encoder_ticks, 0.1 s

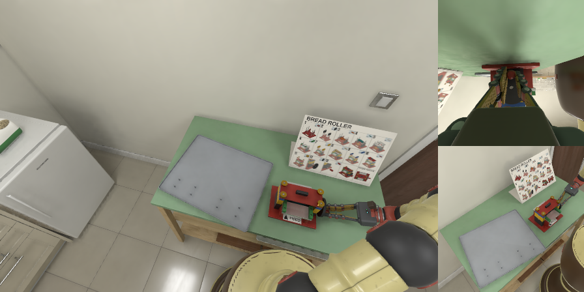R joints 67 58 24 74 37 83 16, 359 -345 44, 29 85 -44, -94 33 0, 19. Torso joints 349. Base. Camera 51 178 975, 62 -4 -79, -6 -100 0
2811,2711,2318,2885,2473,2989,2231,19,349,0,0,2048

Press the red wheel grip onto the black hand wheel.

2810,2709,2319,2887,2473,2988,2230,0,349,0,0,2048
